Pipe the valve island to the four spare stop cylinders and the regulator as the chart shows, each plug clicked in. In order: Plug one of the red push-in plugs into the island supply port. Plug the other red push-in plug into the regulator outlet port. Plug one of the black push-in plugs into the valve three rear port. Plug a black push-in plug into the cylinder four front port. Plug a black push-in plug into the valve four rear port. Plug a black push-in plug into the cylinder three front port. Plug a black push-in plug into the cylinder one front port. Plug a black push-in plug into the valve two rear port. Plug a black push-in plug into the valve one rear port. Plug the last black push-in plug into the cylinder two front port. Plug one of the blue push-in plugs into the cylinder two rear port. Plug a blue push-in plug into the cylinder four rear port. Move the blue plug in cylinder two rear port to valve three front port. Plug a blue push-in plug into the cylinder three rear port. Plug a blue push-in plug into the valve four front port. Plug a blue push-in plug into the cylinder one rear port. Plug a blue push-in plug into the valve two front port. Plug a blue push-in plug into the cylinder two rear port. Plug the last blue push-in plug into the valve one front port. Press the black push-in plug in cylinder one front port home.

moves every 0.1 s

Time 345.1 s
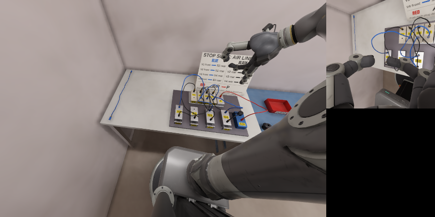C557 R573575358451577542581558489023t500476658i530625657m500522660r470625657e545519252 E513557

R496489475506483497500
R494491476506482497500
R492492476506482498500
R491494478506482498500
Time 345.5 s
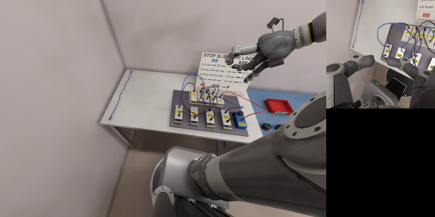C557 R570570347445575536583553516023t500476658i530625657m500522660r470625657e542519249 E513557

R490496480505482498500
R488498481504481498500
R486500483504481499500
R484502484504481499500
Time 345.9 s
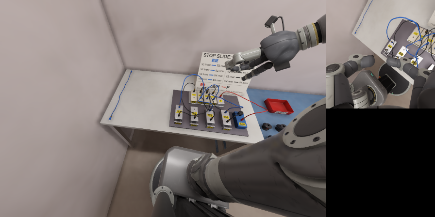C557 R565569338438574527577548543023t500476658i530625657m500522660r470625657e540519247 E513557

R482504486504481499500
R481506487504482499500e496500500
R479507489503482498500
R477508490503481498500
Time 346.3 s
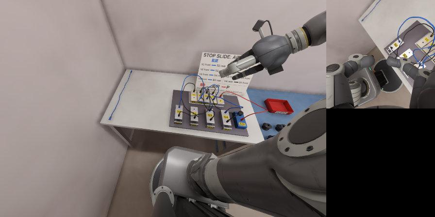C557 R556571332435574515563543565023t500476658i530625657m500522660r470625657e538519246 E513557

R475510492503481498500
R475512493503482498500
R473514495503482498500
R472515496503482498500
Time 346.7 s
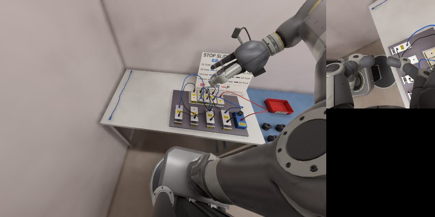C557 R545576329435576500543537582023t500476658i530625657m500522660r470625657e538519245 E513557

R470517498503482498500
R469518499504482498500
R468519499504482497500
R467520499504482497500
